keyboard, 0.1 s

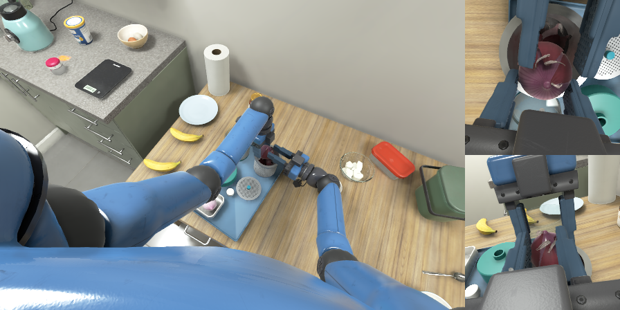R 156 746 437, -79 4 62, 62 0 79, 32. L 118 780 471, 11 99 -8, -62 0 -79, 55. Base. Camera 917, 0 87 49, 100 0 0

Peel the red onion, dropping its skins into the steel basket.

R> a1 r2 w1 L> s1 x10
